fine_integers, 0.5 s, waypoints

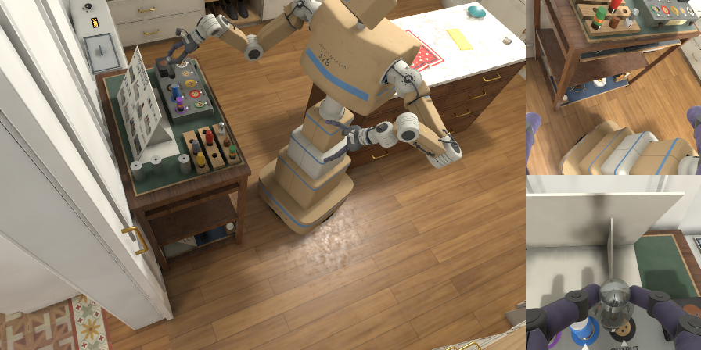R 578 -516 1132, 71 -33 -62, -42 -91 0, 20, tips 0 -17 145, 0 19 146. L 354 221 1148, 26 -69 -67, -61 -66 44, 126, tips 0 75 146, 0 -74 147. Base. Camera 1156 627 2224, -40 -35 -85, -75 65 8
57770,-51604,113170,26114,-5660,12609,1990,0,-1750,14482,0,1900,14568,35447,22140,114779,23031,-6802,6358,12610,0,7456,14601,0,-7409,14653,0,0,0

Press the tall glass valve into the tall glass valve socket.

57389,-53943,106855,25957,-5983,12518,529,0,1488,12622,0,-2650,11518,35436,22085,114787,23027,-6798,6358,12610,0,7458,14600,0,-7410,14652,2,-3,1
